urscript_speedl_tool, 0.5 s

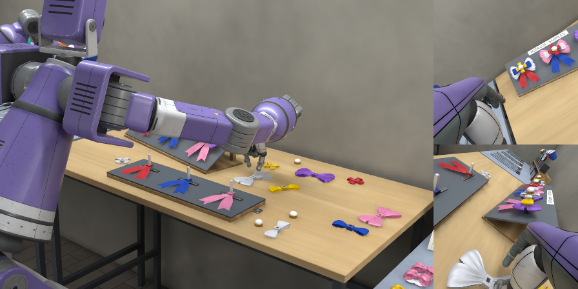R 132 645 1737, 0 100 0, -70 0 71, 12, tips 15 28 124, 15 66 125, 6 43 74, -10 40 66. L -485 440 1932, 0 100 0, -62 0 -79, 96, tips 15 12 123, 21 -106 124, 4 -106 125, -13 -107 122. Base. Camera 690, 1 32 95, 100 -3 0

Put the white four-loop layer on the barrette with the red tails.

speedl(in_tool([0.018, -0.013, 0.049, 0.00, 0.00, 0.02]), a=5) # right
rq_move(222) # right
set_thumb([0.000, 0.000, 0.000]) # right
set_index([0.000, 0.000, 0.000]) # right
set_middle([0.000, 0.000, 0.000]) # right
set_ring([0.000, 0.000, 0.000]) # right
speedl(in_tool([0.000, 0.000, 0.000, 0.00, 0.00, 0.00]), a=5) # left
rq_move(0) # left
set_thumb([0.000, 0.000, 0.000]) # left
set_index([0.000, 0.000, 0.000]) # left
set_middle([0.000, 0.000, 0.000]) # left
set_ring([0.000, 0.000, 0.000]) # left
set_base([0.000, 0.000, 0.000])
